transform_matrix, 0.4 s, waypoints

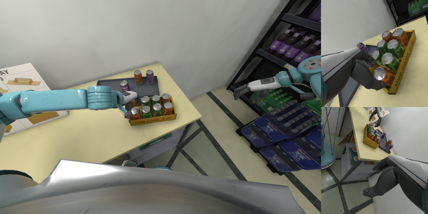R 499 -386 992, 0 0 -100, 24 97 0, 67, tips 15 6 125, 21 88 126, 4 88 125. L 402 170 969, 0 -1 -100, -97 25 0, 62, tips 15 -8 124, 22 -85 125, 4 -85 125. Base. Camera 117 8 1419, 56 6 -83, 10 -99 0
right matrix: -0.970 0.242 -0.001 0.499 0.242 0.970 -0.001 -0.386 0.001 -0.001 -1.000 0.992; gripper: 0.067; thumb: 0.015 0.006 0.125; index: 0.021 0.088 0.126; middle: 0.004 0.088 0.125
left matrix: -0.253 -0.968 0.002 0.402 -0.968 0.253 -0.008 0.170 0.008 -0.004 -1.000 0.969; gripper: 0.062; thumb: 0.015 -0.008 0.124; index: 0.022 -0.085 0.125; middle: 0.004 -0.085 0.125
base: 0.000 0.000 0.000

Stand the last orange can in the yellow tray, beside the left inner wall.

right matrix: -0.970 0.242 -0.001 0.499 0.242 0.970 -0.001 -0.386 0.001 -0.001 -1.000 0.993
left matrix: -0.169 -0.986 0.003 0.471 -0.986 0.169 -0.003 0.183 0.003 -0.003 -1.000 1.008; gripper: 0.068; thumb: 0.015 -0.006 0.124; index: 0.021 -0.089 0.125; middle: 0.005 -0.088 0.125
